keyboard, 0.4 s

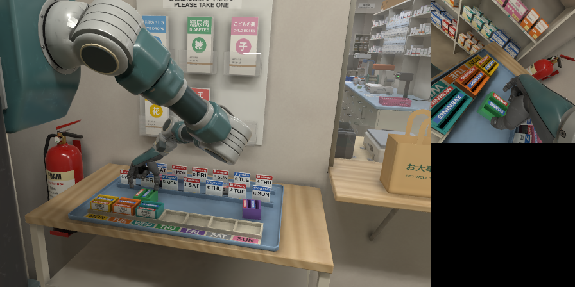R -225 458 1023, -1 100 -1, -99 -1 14, 46, tips 15 5 124, 15 88 125, 6 44 74, -10 40 66, -22 39 59. Base. Camera 527, 1 28 96, 100 -3 0

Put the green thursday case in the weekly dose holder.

> d4 f1 w2 e3
